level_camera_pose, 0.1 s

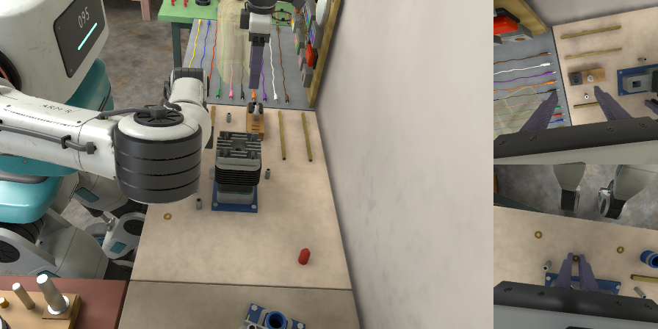R -72 632 565, 0 100 0, 1 0 100, 14. L 60 505 840, 0 100 0, -2 0 -100, 86. Base. Camera 644, 6 70 71, 100 -8 0
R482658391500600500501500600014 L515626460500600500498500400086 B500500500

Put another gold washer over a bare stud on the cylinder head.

R482653391500600500501500600006
